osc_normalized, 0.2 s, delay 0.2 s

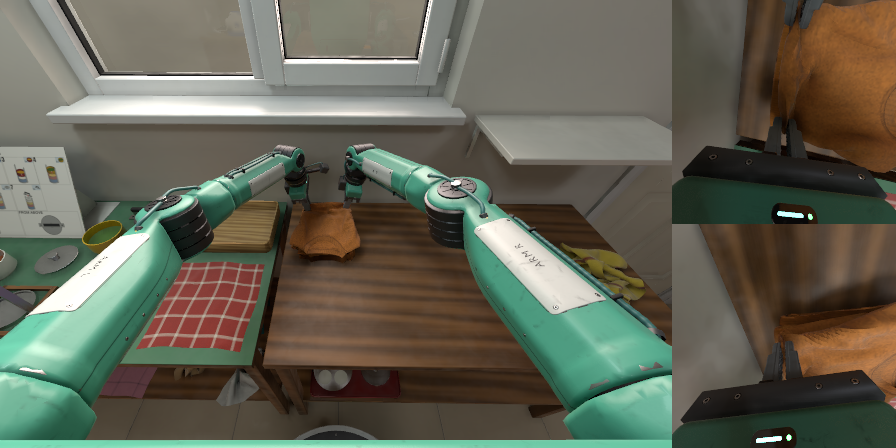R 833 -37 81, 15 18 -97, -99 0 -15, 6. L 826 99 78, 14 -17 -97, -99 1 -15, 8. Base. Head 0 45. Camera 139 0 680, 70 0 -71, 0 -100 0

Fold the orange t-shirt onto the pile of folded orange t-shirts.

[0.008, 0.000, -0.016, -0.012, -0.004, 0.008, 0.93, 0.010, -0.001, -0.016, 0.000, 0.000, 0.000, 0.85, 0.000, 0.000, 0.000, 0.000, 0.000]
